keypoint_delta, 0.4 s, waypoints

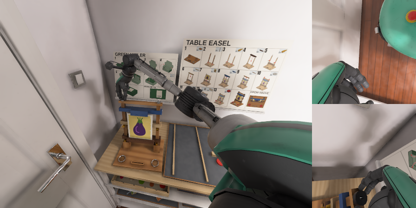R -189 291 535, 4 97 -23, -70 19 69, 30, tips 15 24 125, 24 70 126, 6 69 125, -10 41 66, -21 40 59. L -288 968 -306, 27 72 -64, 51 -67 -54, 25, tips 15 -27 124, 21 -67 126, 4 -66 125, -12 -68 122, -27 -70 109. Base. Head -36 31. Camera 1450, 1 53 85, 100 -1 0

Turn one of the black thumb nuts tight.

R498499496522507541483495479t500499500i500501500m500499500r500500500l500499501 L500500500497503502502497497t500500500i500500499m500501500l500499500 B500500500 E505502
